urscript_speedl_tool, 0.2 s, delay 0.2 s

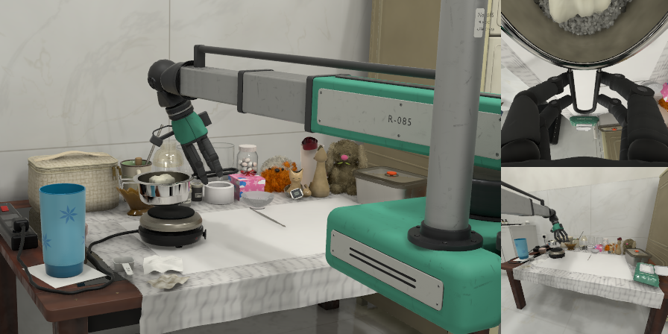R -86 394 1746, 40 91 12, -29 0 96, 31, tips 19 -23 146, 18 23 146, -18 26 147, -18 -25 146. Camera 552, 1 21 98, 100 -3 0

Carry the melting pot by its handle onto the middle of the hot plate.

speedl(in_tool([0.029, 0.000, 0.065, 0.00, -0.03, 0.00]), a=5)
rq_move(224)
set_thumb([0.000, 0.000, 0.000])
set_index([0.000, 0.000, 0.000])
set_middle([0.000, 0.000, 0.000])
set_ring([0.000, 0.000, 0.000])
